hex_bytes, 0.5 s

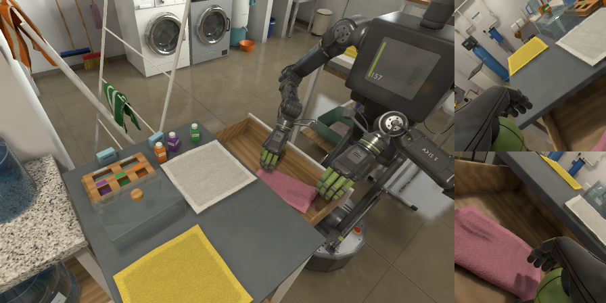R 229 714 678, 0 100 -6, -54 -5 -84, 60, tips 15 10 124, 21 85 125, 4 85 125, -13 85 122, -26 83 111. L 330 557 455, -13 99 -6, 80 14 59, 71, tips 15 -4 124, 21 -90 125, 4 -90 125, -13 -91 122, -28 -92 108. Base. Camera 1495, 4 70 72, 100 -6 0

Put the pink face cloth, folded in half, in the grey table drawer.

7C67F597A8167F18125F7800800800800800800800800800800800800800800800800800800800800800435800800800800800800800800800800800800800800800800800800
